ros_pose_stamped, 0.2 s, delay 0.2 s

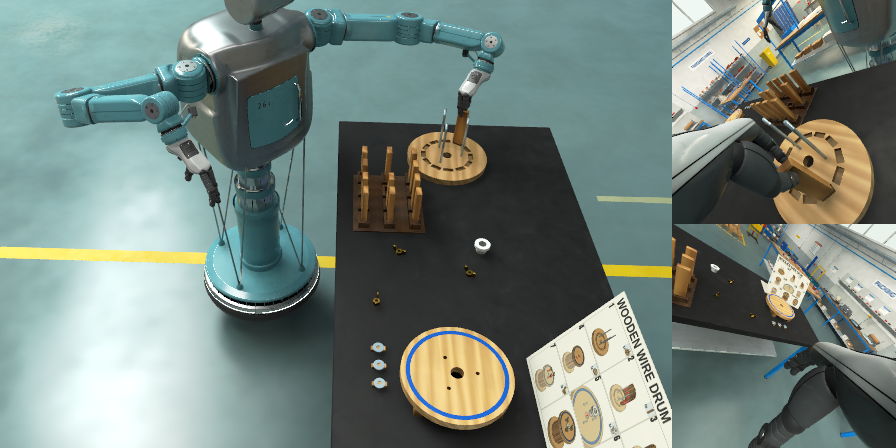R 358 -418 1103, 0 0 -100, 100 0 0, 96, tips 15 -12 123, 21 106 124, 4 106 125. L 499 487 997, 2 -5 -100, -23 97 -5, 2, tips 15 -36 124, 15 -61 125, 6 -45 63. Base. Camera 1451 -1032 2157, -51 51 -69, 69 72 2
right_pose: {position: {x: 0.3584, y: -0.4184, z: 1.1031}, orientation: {x: -0.707, y: -0.707, z: 0.000, w: 0.000}}
right_gripper: {position: 0.0960}
right_thumb: {thumb_x: 0.0150, thumb_y: -0.0119, thumb_z: 0.1231}
right_index: {index_x: 0.0212, index_y: 0.1056, index_z: 0.1242}
right_middle: {middle_x: 0.0041, middle_y: 0.1062, middle_z: 0.1253}
left_pose: {position: {x: 0.4988, y: 0.4870, z: 0.9970}, orientation: {x: -0.114, y: 0.993, z: -0.027, w: 0.006}}
left_gripper: {position: 0.0017}
left_thumb: {thumb_x: 0.0151, thumb_y: -0.0364, thumb_z: 0.1239}
left_index: {index_x: 0.0155, index_y: -0.0609, index_z: 0.1252}
left_middle: {middle_x: 0.0064, middle_y: -0.0453, middle_z: 0.0632}
base: {forward: 0.0000, left: 0.0000, turn_left: 0.000}

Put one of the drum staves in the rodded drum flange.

right_pose: {position: {x: 0.3582, y: -0.4186, z: 1.1030}, orientation: {x: -0.707, y: -0.707, z: 0.000, w: 0.000}}
left_pose: {position: {x: 0.4985, y: 0.4865, z: 0.9897}, orientation: {x: -0.114, y: 0.993, z: -0.026, w: 0.006}}
left_gripper: {position: 0.0000}
left_thumb: {thumb_x: 0.0171, thumb_y: -0.0484, thumb_z: 0.1199}
left_index: {index_x: 0.0175, index_y: -0.0476, index_z: 0.1209}
left_middle: {middle_x: 0.0064, middle_y: -0.0453, middle_z: 0.0631}
base: {forward: 0.0002, left: -0.0001, turn_left: 0.000}
